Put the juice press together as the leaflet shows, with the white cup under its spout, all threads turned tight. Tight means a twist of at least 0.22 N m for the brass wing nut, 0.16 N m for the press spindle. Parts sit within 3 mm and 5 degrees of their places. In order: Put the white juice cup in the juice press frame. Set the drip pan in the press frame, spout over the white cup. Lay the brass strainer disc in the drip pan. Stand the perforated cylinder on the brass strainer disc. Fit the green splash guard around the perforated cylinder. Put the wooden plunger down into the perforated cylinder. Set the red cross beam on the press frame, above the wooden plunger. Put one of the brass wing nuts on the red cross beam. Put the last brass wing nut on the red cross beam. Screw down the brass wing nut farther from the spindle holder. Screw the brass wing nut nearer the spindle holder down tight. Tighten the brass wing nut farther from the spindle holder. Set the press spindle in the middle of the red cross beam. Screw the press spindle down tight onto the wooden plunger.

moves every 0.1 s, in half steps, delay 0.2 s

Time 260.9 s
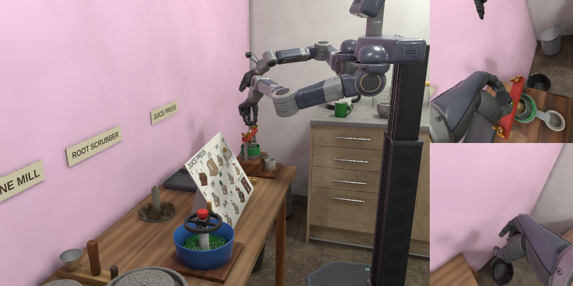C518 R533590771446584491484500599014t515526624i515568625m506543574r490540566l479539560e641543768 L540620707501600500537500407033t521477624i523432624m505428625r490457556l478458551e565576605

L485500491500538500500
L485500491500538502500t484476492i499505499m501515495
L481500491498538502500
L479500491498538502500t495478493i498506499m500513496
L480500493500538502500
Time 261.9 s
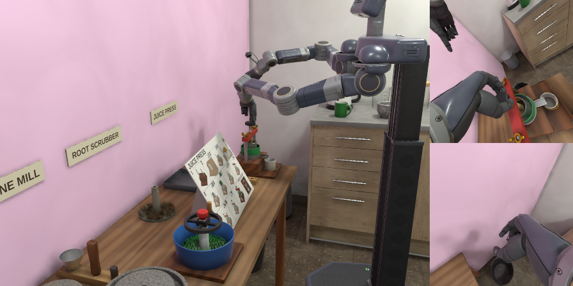C518 R533590771446584491484500599014t515526624i515568625m506543574r490540566l479539560e641543768 L541621706501600501470501404022t531469622i523435624m506430625r490457556l478458551e568576616

L486498493t487480493i499510497m500513496
Lt487479493i499513497m500515496
hold
hold
L500500496500500500500
hold
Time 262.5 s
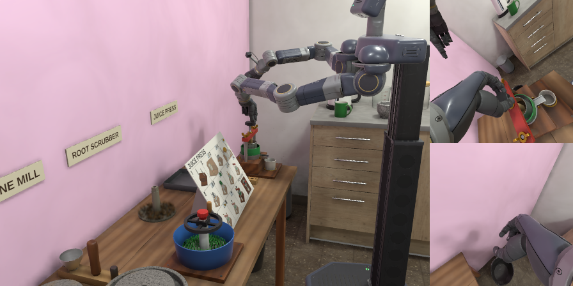C518 R533590771446584491484500599014t515526624i515568625m506543574r490540566l479539560e641543768 L541621706501600501463501407019t533468622i524436625m505432625r490457556l478458551e568575618

L496500496
Lt488479493i498511497m500516495
Lt491479493
Lt487485495i499505498m501511496r500500501
Lt488504501i500491501m501497499r500502504l501502503
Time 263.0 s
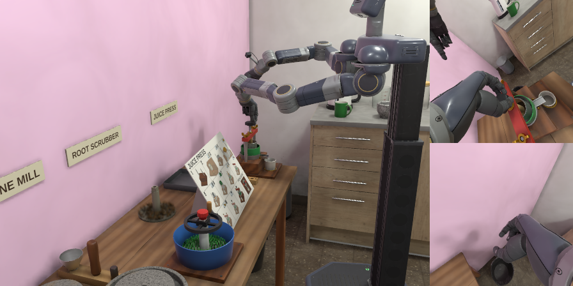C518 R533590771446584491484500599014t515526624i515568625m506543574r490540566l479539560e641543768 L542621707502600501462502407014t531466622i524440624m505433625r490457556l478458551e568575618

Lt486522503i502479501m501484500r500502508l501502507
Lt486527502i502477501m501481500r500501504l500502505
Lt483530501i500482500m501484500r500500502
Lt485522499m500493500r500500502l500500502
Lt493507499r500500502
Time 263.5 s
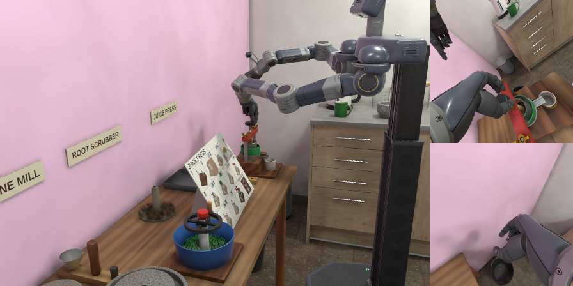C518 R533590771446584491484500599014t515526624i515568625m506543574r490540566l479539560e641543768 L541621706501600501463502407051t523485625i525420626m506418625r490459562l478461557e568575618

Lt499498500r500500502
L502482492498500502500t501494501m500501500r500500502l501500501
L495462490t502495501
L501442482r500501501
L516432471
